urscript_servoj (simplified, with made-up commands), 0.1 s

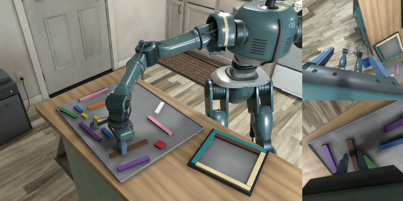R joints 46 79 -48 59 -96 84 46, 381 -663 888, 0 0 -100, -93 -38 0, 27. L joints 125 17 -105 71 -57 97 -128, 497 79 1182, 0 0 -100, 0 -100 0, 110. Torso joints 395. Base. Camera 1068 -653 1602, -80 12 -59, 14 99 0
right: servoj([0.7944, 1.3777, -0.8419, 1.0336, -1.6685, 1.4652, 0.7944])
right: rq_move(192)
left: servoj([2.1854, 0.2964, -1.8368, 1.2410, -0.9969, 1.6998, -2.2385])
left: rq_move(0)
set_torso([0.395])
set_base([0.000, 0.000, 0.0000])

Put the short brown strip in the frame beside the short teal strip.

right: servoj([0.7889, 1.3783, -0.8431, 1.0334, -1.6649, 1.4592, 0.7934])
set_base([0.000, 0.000, 0.0002])
